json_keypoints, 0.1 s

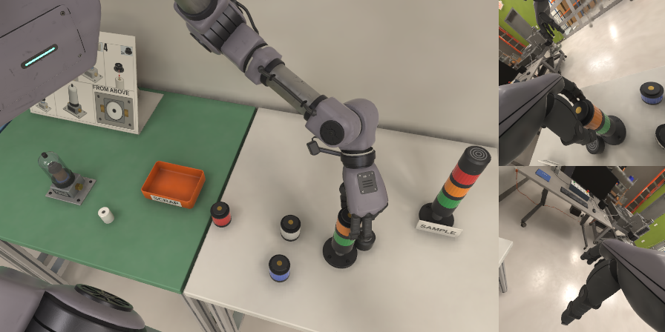R 638 78 238, 0 0 -100, 100 0 0, 96, tips 15 -12 123, 26 105 124, 5 106 125, -16 106 122, -40 102 103. L 332 367 170, 0 0 -100, -77 64 0, 57, tips 15 -10 124, 24 -83 126, 5 -81 126, -12 -41 59, -28 -40 53. Base. Camera 459 -37 902, -43 42 -80, 76 65 -7
{"right": {"points": [638.1, 78.1, 357.6, 580.1, 78.1, 237.6, 696.1, 78.1, 237.6], "thumb": [15.0, -12.0, 123.1], "index": [25.9, 105.4, 124.4], "middle": [5.0, 106.2, 125.3], "ring": [-16.1, 106.2, 121.7], "little": [-39.7, 102.0, 103.2]}, "left": {"points": [332.1, 366.6, 290.1, 302.4, 391.5, 170.2, 361.9, 342.3, 170.1], "thumb": [15.2, -9.6, 124.5], "index": [23.7, -82.5, 125.8], "middle": [5.0, -81.1, 125.6], "ring": [-11.6, -41.5, 58.5], "little": [-27.6, -39.5, 53.1]}, "base": [0.0, 0.0, 0.000]}

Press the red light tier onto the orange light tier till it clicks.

{"left": {"points": [332.2, 366.4, 290.2, 297.0, 395.8, 170.2, 367.4, 337.5, 170.1], "thumb": [15.2, -2.6, 124.5], "index": [24.7, -90.5, 125.8], "middle": [5.0, -90.1, 125.6], "ring": [-11.7, -40.4, 64.2], "little": [-27.6, -38.5, 57.1]}}
